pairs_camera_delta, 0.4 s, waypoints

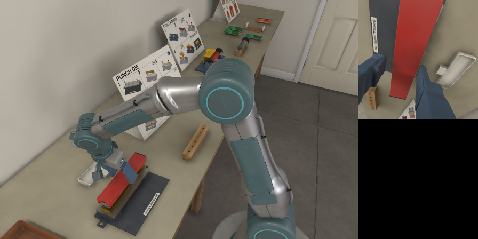R -211 173 942, 7 57 82, -92 -28 28, 58. Base. Camera 820, 6 -80 -60

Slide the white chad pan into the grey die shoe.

position x=-14 y=-44 z=-10 rotation rx=-2.9 ry=-18.9 rz=-13.6 grip=-10 | base forward=+0 left=+0 turn_left=+0.0
